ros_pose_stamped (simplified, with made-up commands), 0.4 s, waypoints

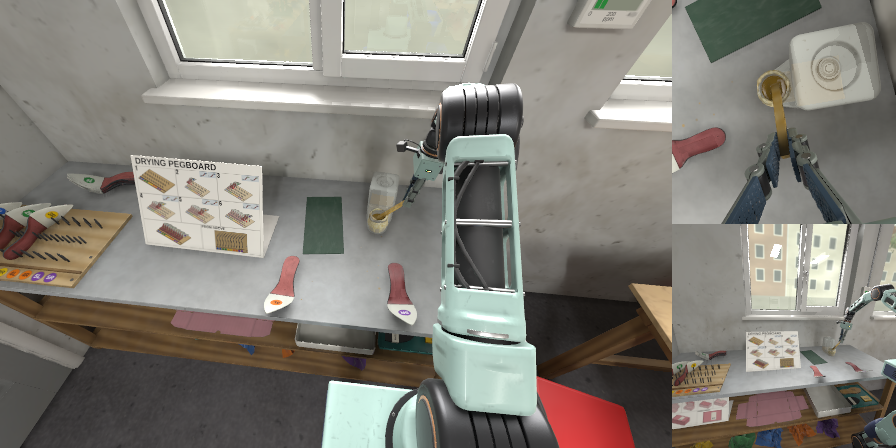R 658 -23 153, 0 16 -99, 100 -5 -1, 13. Base. Head 6 49. Camera -2 143 764, 66 7 -75, 10 -99 0
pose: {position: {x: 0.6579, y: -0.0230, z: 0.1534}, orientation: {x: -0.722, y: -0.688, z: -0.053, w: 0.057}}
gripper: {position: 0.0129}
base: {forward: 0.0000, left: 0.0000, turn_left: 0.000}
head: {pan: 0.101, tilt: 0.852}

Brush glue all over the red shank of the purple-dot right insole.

pose: {position: {x: 0.6580, y: -0.0225, z: 0.1533}, orientation: {x: -0.720, y: -0.689, z: -0.053, w: 0.057}}
gripper: {position: 0.0099}
base: {forward: 0.0000, left: 0.0004, turn_left: 0.000}
head: {pan: 0.098, tilt: 0.850}
